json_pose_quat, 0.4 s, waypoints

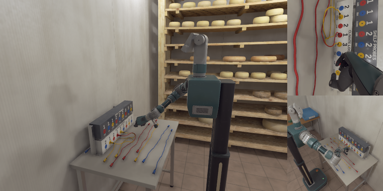R 520 -329 59, 40 -57 -72, 82 58 0, 14, tips 17 26 107, 17 67 108, 6 44 74, -10 40 66, -22 39 59. Base. Camera 121 1009 733, 24 -93 -27, -97 -25 -2
{"arm": {"position": [0.520, -0.329, 0.059], "rotation": [0.332, 0.427, 0.823, -0.171], "gripper": 0.014, "thumb": [0.017, 0.026, 0.107], "index": [0.017, 0.067, 0.108], "middle": [0.006, 0.044, 0.074], "ring": [-0.010, 0.040, 0.066], "little": [-0.022, 0.039, 0.059]}, "base": [0.000, 0.000, 0.000]}

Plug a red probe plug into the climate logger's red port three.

{"arm": {"position": [0.483, -0.442, 0.052], "rotation": [0.287, 0.603, 0.704, -0.242], "thumb": [0.018, 0.026, 0.107], "index": [0.017, 0.067, 0.107]}}
